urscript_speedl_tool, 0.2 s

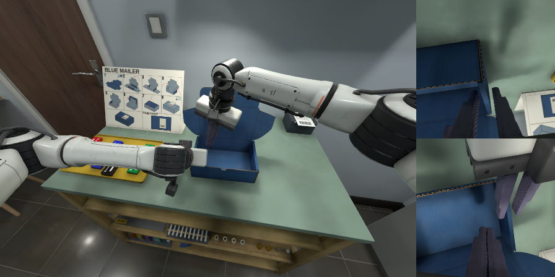R 7 379 400, -15 98 14, -88 -20 43, 0. L -54 423 387, 9 70 71, -99 1 12, 23. Base. Head 10 42. Camera 1318, 0 67 74, 100 0 0

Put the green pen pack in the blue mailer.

speedl(in_tool([0.013, -0.148, -0.080, 0.01, 0.29, 2.10]), a=5) # right
rq_move(245) # right
speedl(in_tool([-0.092, 0.009, -0.180, -0.01, 0.06, -0.16]), a=5) # left
rq_move(209) # left
set_base([0.000, 0.000, 0.00])
set_head([0.00, 0.00])
